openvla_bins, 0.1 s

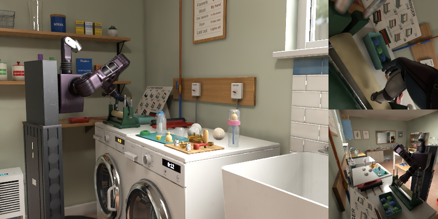R -290 0 2111, 21 96 -20, 78 -3 62, 60, tips 13 3 104, 17 75 106, 3 76 105, -11 76 102, -23 76 91. Base. Camera 1157, 0 -100 -9

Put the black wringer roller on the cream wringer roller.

147 120 128 123 107 131 191 128 128 128 128 128 128 128 128 128 128 128 128 128 128 128 128 128 128
